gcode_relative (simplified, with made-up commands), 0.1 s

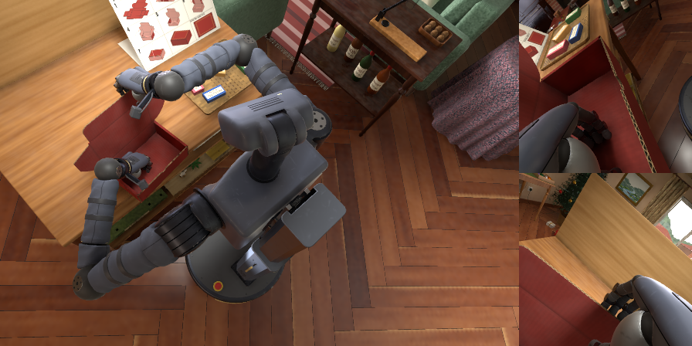R 495 95 1077, 23 7 -97, 93 26 24, 40, tips 15 20 125, 21 74 125, 4 74 125, -13 75 122, -27 77 109. L 391 187 800, -4 9 -99, -37 92 10, 40, tips 15 -19 125, 21 -72 125, 4 -75 125, -12 -75 122, -28 -77 109. Base. Camera -91 286 1917, 18 -36 -91, -66 -73 16

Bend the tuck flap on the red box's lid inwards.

T1 G91 G1 X0.9 Y0.4 Z-3.3 A-0.2 B0.5 C0.0 S36.7
T1 M100 (thumb) -0.1 4.4 0.0
T1 M100 (index) 0.0 -4.0 0.0
T1 M100 (middle) 0.0 -4.0 0.0
T1 M100 (ring) 0.0 -4.5 0.0
T1 M100 (little) 0.0 -3.6 0.0
T2 G91 G1 X0.3 Y0.0 Z-0.7 A0.0 B0.0 C0.0 S45.2
